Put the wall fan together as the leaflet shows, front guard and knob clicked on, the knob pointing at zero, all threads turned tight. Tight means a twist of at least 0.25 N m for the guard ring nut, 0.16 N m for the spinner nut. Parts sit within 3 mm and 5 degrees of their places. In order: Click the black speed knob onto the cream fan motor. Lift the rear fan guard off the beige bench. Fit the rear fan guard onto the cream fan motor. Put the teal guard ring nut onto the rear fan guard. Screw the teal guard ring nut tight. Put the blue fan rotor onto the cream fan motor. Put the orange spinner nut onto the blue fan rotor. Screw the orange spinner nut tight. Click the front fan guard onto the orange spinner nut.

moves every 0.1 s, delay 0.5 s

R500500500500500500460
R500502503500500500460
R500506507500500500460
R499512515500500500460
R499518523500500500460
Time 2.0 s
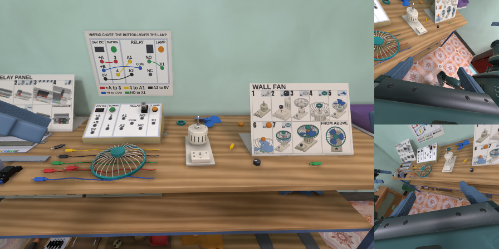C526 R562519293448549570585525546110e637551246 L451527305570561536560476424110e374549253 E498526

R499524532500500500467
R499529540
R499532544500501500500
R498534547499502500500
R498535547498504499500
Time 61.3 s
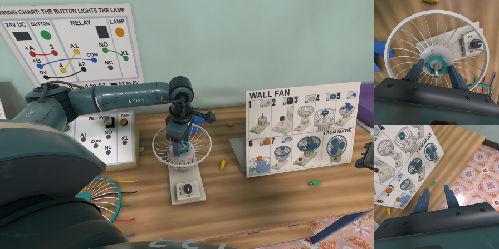C541 R609581306536579550582499443036e630546215 L499607346500600501482501402062e426554331 E534541

L500500500500448499500
L500500500501448499500
L500500499501449500500
L500500500500449500500
L500500500500449500500
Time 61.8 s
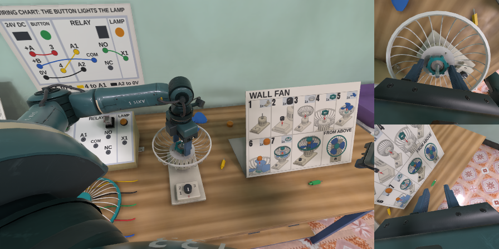C541 R609581306536579550582499443036e630546215 L499607346500600501571501429062e426556331 E534541

L500501500501448500500
L500500500501448500500
L500500500500455500500
L500500500500467500500
L500500500501480500500
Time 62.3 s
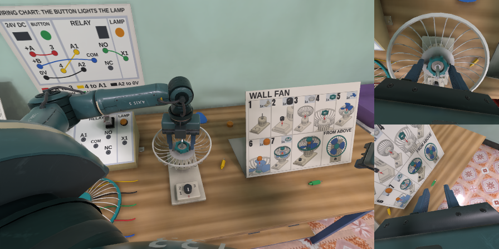C541 R609581306536579550582499443036e630546215 L499607346500600501596500528062e426558330 E534541

L500500500500491500500
L500500500500498500500
hold
L500500500500501500460
L500500500500500500460
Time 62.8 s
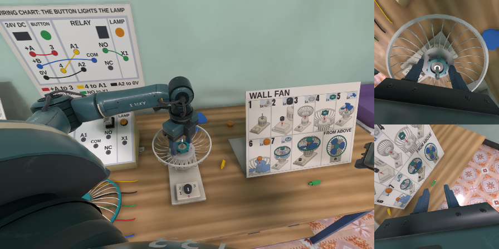C541 R609581306536579550582499443036e630546215 L499607346500600502562499579062e427560329 E534541

L500500500500500500460
L500500499500500500460
L500500499500500500490
L500500499500500500490
L500500499499512500490
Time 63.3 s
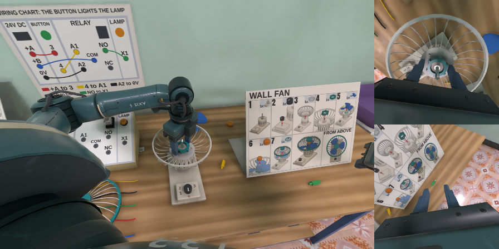C541 R609581306536579550582499443036e630546215 L499607346500600502560499580049e427560329 E534541

L500500499499534500500
L500500499499549500500e499493502
L499500499499553501500
L499500498499553501500
L499500498499554501500
L499500499499554502500
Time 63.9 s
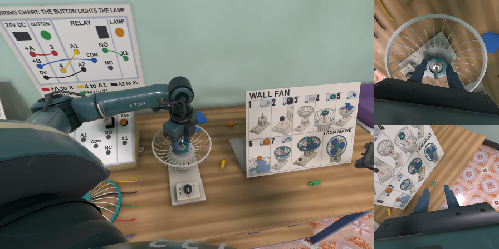C541 R609581306536579550582499443036e630546215 L499607346500600502577499564048e427559329 E534541

L499500499499554502500
L498500499499554502500
L498500500500554502500
L498500500500554502500
L498500500500554502500
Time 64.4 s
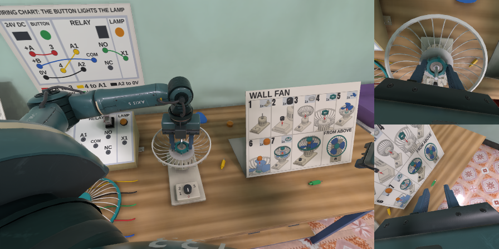C541 R609581306536579550582499443036e630546215 L500607346501600502598499480048e426557330 E534541

L498500501500553502500
L498500501500554501500
L498500502500554501500
L498500502500554501500
L499500502500553501500
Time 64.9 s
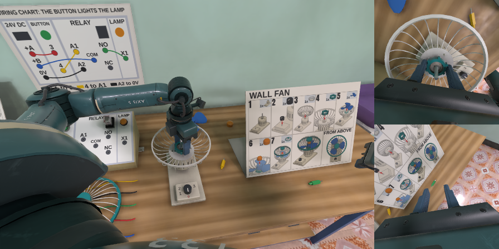C541 R609581306536579550582499443036e630546215 L500607345501600501535500406048e426555331 E534541

L499500502500553501500e501494502
L499500502500554501500
L499500502500553501500
L500500502500554501500
L500500502500554502500
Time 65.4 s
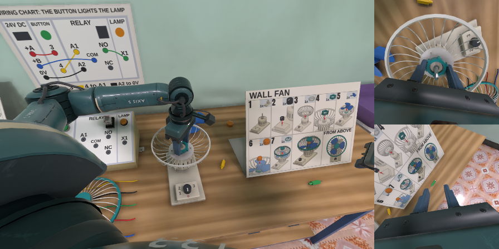C541 R609580306536579550582499443036e630546215 L500607345501600501432501427048e426554331 E534541

L500500502500554502500
L500500502500554502500
L501501502500554502500
L501501501500553502500
L501500501501541501500
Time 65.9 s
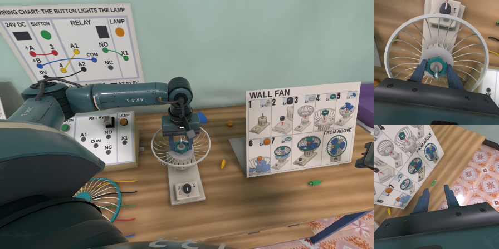C541 R609580306536579550582499443036e630546215 L499607345501600501402501519048e425552331 E534541

L501500500501520501500
L501500500
hold
hold
L501500500501500500514
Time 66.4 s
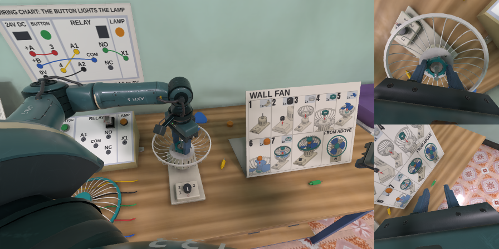C541 R609580306536579550582499443036e630546215 L499608346500600500457500590048e426551331 E534541

hold
hold
hold
hold
hold
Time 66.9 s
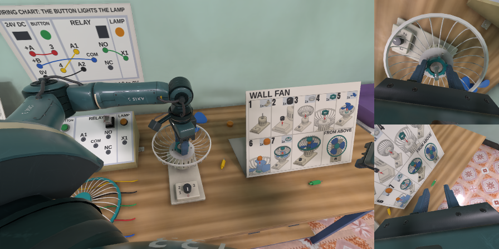C541 R609580306536579550582499443036e630546215 L499608346500600501461500592053e426551332 E534541

L500499500
L500498500
L500498500500488500500
L500499500500468500500
L500500500501454500500e499499500
L500500500501449500500
L500500500501448499500
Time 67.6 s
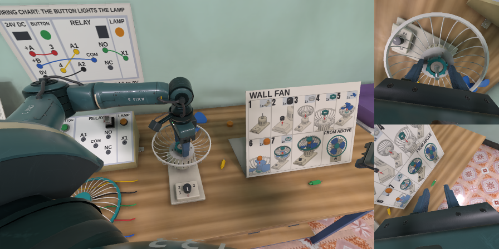C541 R609580306536579550582499443036e630546215 L499607346500600501461499592062e426551332 E534541

L500501500501449499500
L500500500500449499500
L500500500500449499500
L500500500501448500500
L500500500501449500500
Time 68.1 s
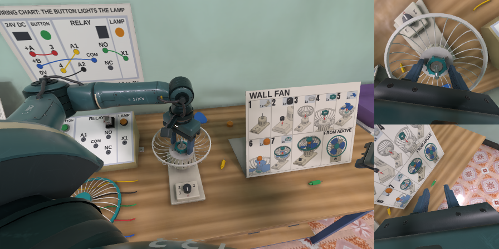C541 R609581306536579550582499443036e630546215 L499607346500600501411499545062e426552332 E534541

L500500500501449499500
L500500500500448499500
L500500500500448500500e499500500
L500500500501449500500
L500500500501449499500
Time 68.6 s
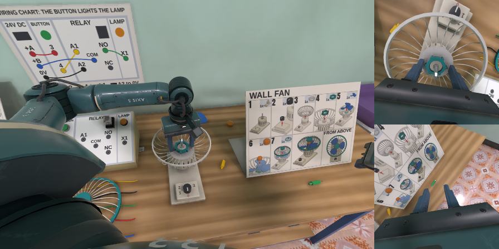C541 R609581306536579550582499443036e630546215 L499607346500600502413500451062e426553331 E534541

L500500500501448499500
L500500500501448500500
L500500500500449500500
L500500500500448499500
L500500500501448499500
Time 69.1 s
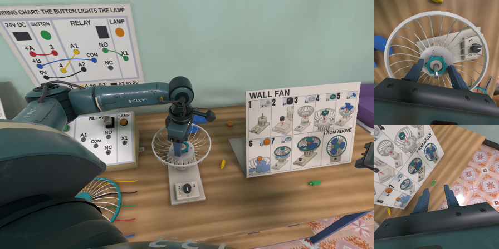C541 R609581306536579550582499443036e630546215 L499607346500600501490501400062e426554331 E534541

L500500500501448500500
L500500500500449500500e500501500
L500500500500449500500
L500500500501448500500
L500501500501448500500
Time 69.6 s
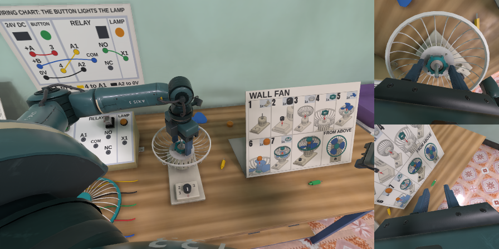C541 R609581306536579550582499443036e630546215 L499607346500600501577500437062e426557330 E534541

L500501500501449500500
L500500500501456500500
L500500499500467499500
L500500500500479499500
L500500500500491500500
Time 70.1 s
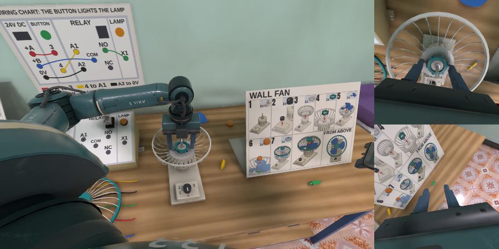C541 R609580306536579550582499443036e630546215 L499607346500600501596500529062e426558330 E534541

L500500500
hold
L500500500500501500460
L500500500500500500460
L500500500500500500460
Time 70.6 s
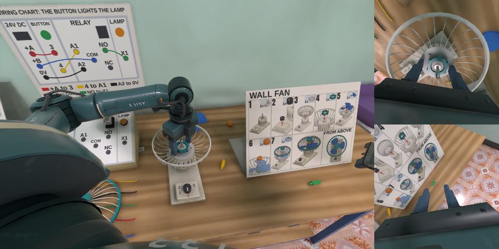C541 R609580306536579550582499443036e630546215 L499607346500600501560499580062e427559329 E534541

L500500500500500500460
L499500499500500500460
L500500499500500500490
L500500499500512500490
L500500499499534500490
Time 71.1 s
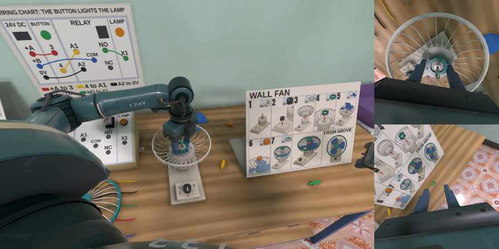C541 R609581306536579550582499443036e630546215 L499607346500600501560499580046e427559329 E534541

L500500499499549501500
L500500499499553501500e499493502
L499500499499554501500
L499500499499554501500
L499500499499553502500
L500500499499553502500
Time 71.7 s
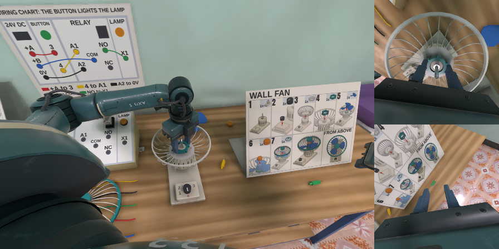C541 R609580306536579550582499443036e630546215 L499607346500600502583499556045e426559330 E534541

L500500500499554502500
L499500500500554502500
L499500500500553502500
L500500500500553502500
L500500500500554502500
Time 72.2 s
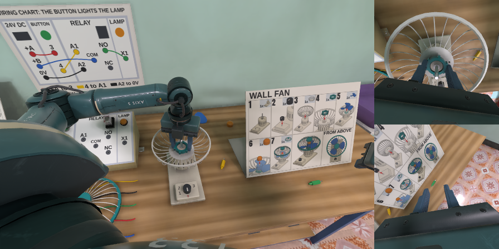C541 R609581306536579550582499443036e630546215 L499607346501600502592499460045e426556330 E534541

L500500500500554502500
L500500500500553501500
L500500500500554501500
L500500500500554501500
L500500500500553501500
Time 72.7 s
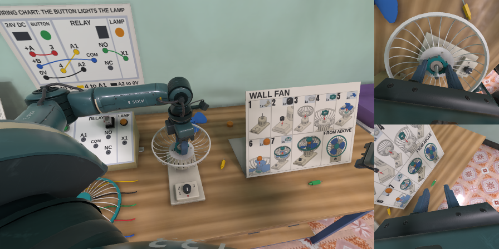C541 R609581306536579550582499443036e630546215 L499608346501600501505501400045e426555331 E534541

L500500500500554501500
L500500500500554501500e501494502
L500500500500553501500
L500500500500553502500
L500500500500553502500
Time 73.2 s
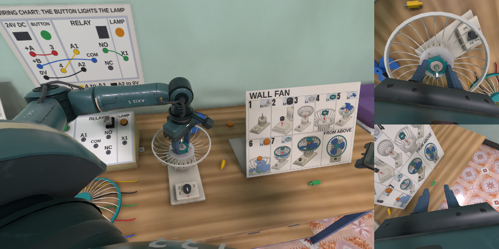C541 R609581306536579550582499443036e630546215 L499608346501600501425501434045e426554331 E534541

L499500500500554502500
L499500500500554502500
L500500500500554502500
L500500500500541502500
L500500500501519502500
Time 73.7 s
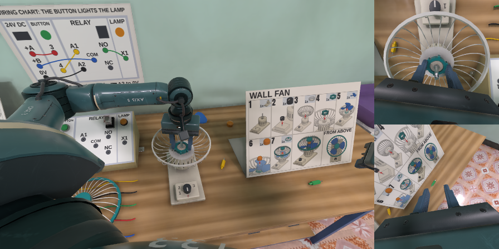C541 R609580306536579550582499443036e630546215 L500608346501600501404501529045e426551331 E534541

L500500500501505502500
hold
hold
L500500500501500501517
hold
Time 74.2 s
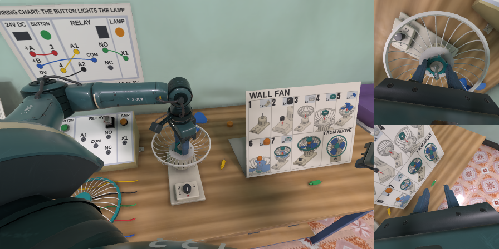C541 R609580306536579550582499443036e630546215 L499608346501600501460500592045e426551331 E534541

hold
hold
L499499500
L499498500
L500498500500488500500
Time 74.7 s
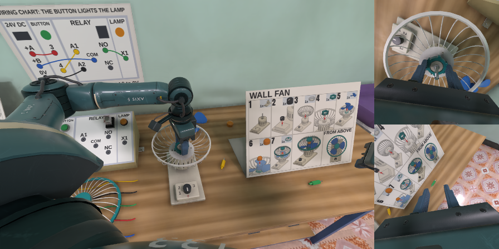C541 R609580306536579550582499443036e630546215 L499608346501600501462500592055e426551332 E534541

L500499500500467500500
L500500500501453500500
L500500500501449500500
L500500500501449499500
L500500500501449499500e499499500
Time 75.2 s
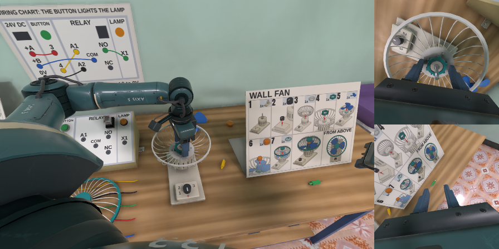C541 R609580306536579550582499443036e630546215 L499607346500600501460499591062e426551332 E534541

L500500500500448499500
L500500500500448499500
L500500500500449500500
L500500500501449500500
L500500500501449500500
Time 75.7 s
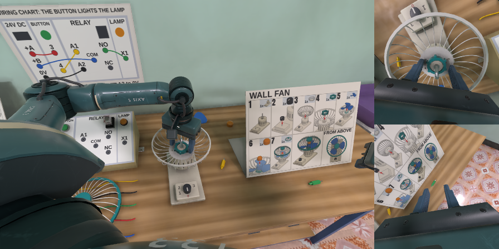C541 R609580306536579550582499443036e630546215 L499607346500600502404499527062e426552332 E534541

L500500500501449499500
L500500500501449499500
L500500500500448500500
L500500500500449500500
L500500500501449499500e501499500
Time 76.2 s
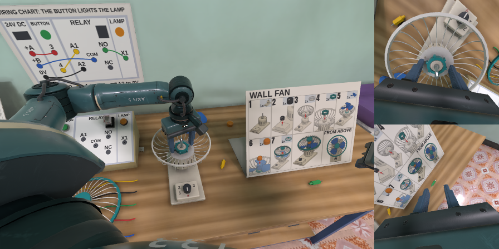C541 R609580306536579550582499443036e630546215 L499607345500600501430501428062e426553331 E534541

L500500500501448499500
L500500500501448500500
L500501500500449500500
L500500500501449499500
L500500500501448500500
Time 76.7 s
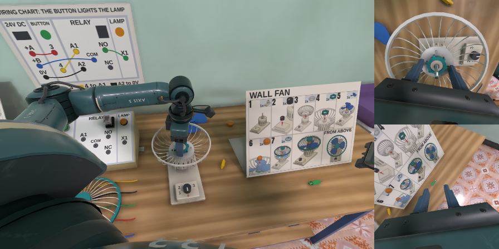C541 R609580306536579550582499443036e630546215 L499607346500600501520501402062e426554331 E534541

L500500500500448500500
L500500500500449499500
L500500500501449500500
L500500500501448500500
L500500500501448500500
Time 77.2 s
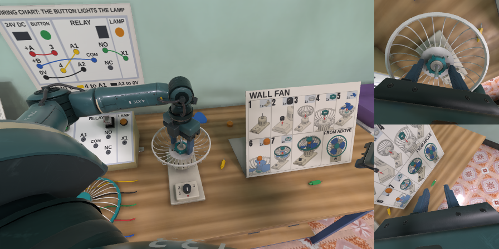C541 R609580306536579550582499443036e630546215 L499607346500600502588501452062e426556330 E534541

L500500500500455500500e500500500
L500500499500467500500
L500500500500480500500
L500500500500491500500
hold
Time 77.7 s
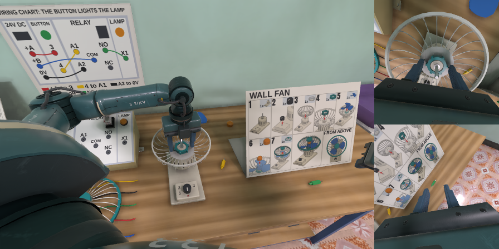C541 R609580306536579550582499443036e630546215 L499607346500600501589499546062e426559330 E534541

hold
L500501500
hold
hold
L500500500500500500460
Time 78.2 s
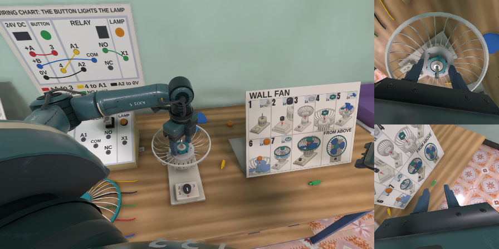C541 R609581306536579550582499443036e630546215 L499607346500600501560499580062e427559330 E534541

L500500500500500500460
L500500500500500500460
L500500499500500500460
L500500499500500500490
L500500499500500500490
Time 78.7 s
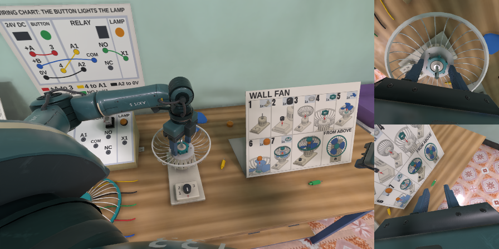C541 R609581306536579550582499443036e630546215 L499607346500600501560499580056e427559330 E534541

L500500499500504500490
L500500500500523500500
L500500500500542500500
L500500500499551500500
L500500499499553501500
L500500499499553501500
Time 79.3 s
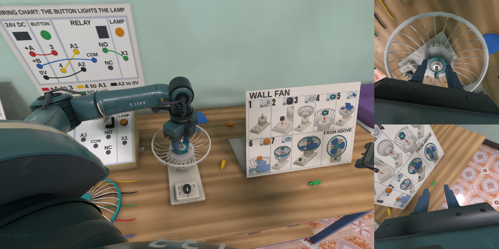C541 R609581306536579550582499443036e630546215 L499607346500600501562499578045e427559330 E534541

L500500500499553501500
L500500500499554501500
L500500500499554502500
L500500500499553502500
L500500500500552501500
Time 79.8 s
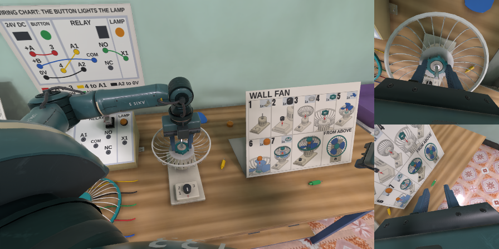C541 R609581306536579550582499443036e630546215 L499607346501600502600499500045e426557330 E534541

L500500500500553501500
L500500500500553501500
L500500500500553501500
L500500500500553501500
L500500500500553501500e501494502
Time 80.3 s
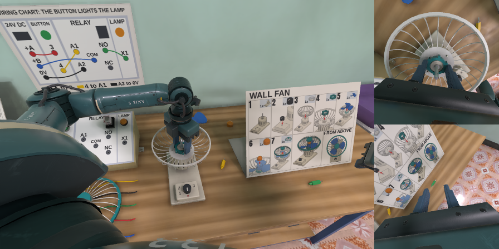C541 R609581306536579550582499443036e630546215 L499608346501600501545501411045e426556330 E534541

L500500500500553501500
L500500500500553501500
L500500500499552502500
L500500500500542502500
L499500500500530501500
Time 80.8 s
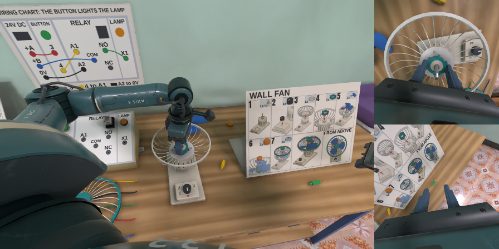C541 R609581306536579550582499443036e630546215 L499608346501600501449502414045e426554331 E534541

L499500500500517501500
hold
L500500500
hold
hold
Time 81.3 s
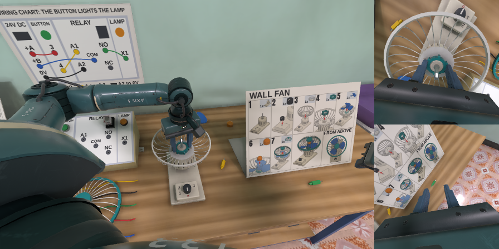C541 R609581306536579550582499443036e630546215 L499608346501600502405502470045e425552331 E534541

L500502500500502502500
L500503500499505502500
L500504500499507502500
L499504500500507502500
L499505500500507502500
L500505500499507502500
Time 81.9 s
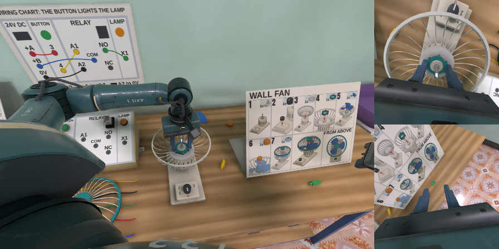C541 R609580306536579550582499443036e630546215 L500608346501600502403502476045e426552331 E534541

L500504500499507502500
L500504500500508502500
L500504500500508502500
L500505500500507502500
L500505500500507502500
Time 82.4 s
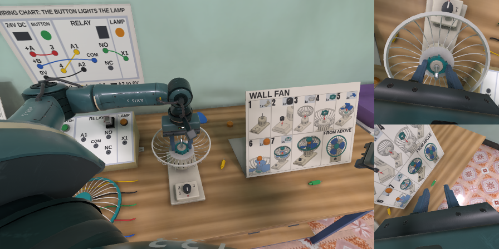C541 R609581306536579550582499443036e630546216 L500608346501600502401502489045e426552331 E534541

L500504500500507502500
L500504500500507502500
L500504500500507502500
L500504500500507502500
L500505500500507502500
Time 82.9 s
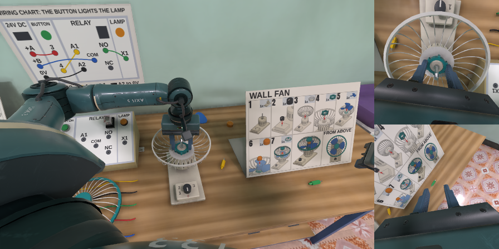C541 R609580306536579550582499443036e630546216 L500608346501600502400501502045e426552331 E534541

L500504500500507502500
L500504500500508502500
L500505500500508502500
L500505500500508502500
L500504500500506502500
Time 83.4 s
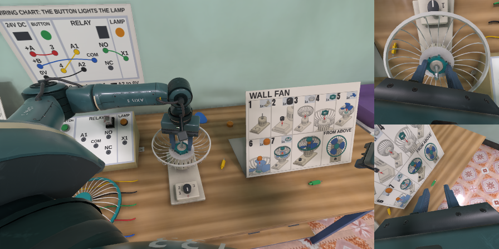C541 R609580306536579550582499443036e630546215 L500608346502600502401501515045e425552331 E534541

L500501501500499500500
hold
hold
hold
hold
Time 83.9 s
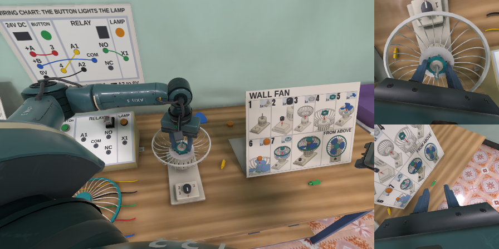C541 R609580306536579550582499443036e630546216 L500608346502600501403501525045e425552331 E534541

L500500500500499500521
hold
hold
L500500500500499500500
hold
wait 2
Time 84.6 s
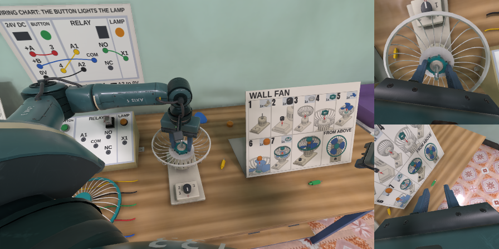C541 R609581306536579550582499443036e630546215 L499608346502600501403501524052e425552331 E534541

hold
L500496500
L500491500
L500484500
L500478500500499500486
L500474502501495500500
L501472504501491500500
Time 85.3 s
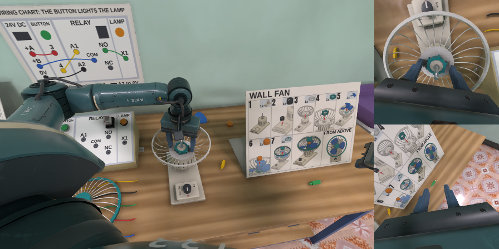C541 R609581306536579550582499443036e630546215 L499607346502600501403501523066e425552331 E534541

L502473506502485501500
L503477508502480501500
L504481512503474501500
L504485514504470501500
L505488515505469500500
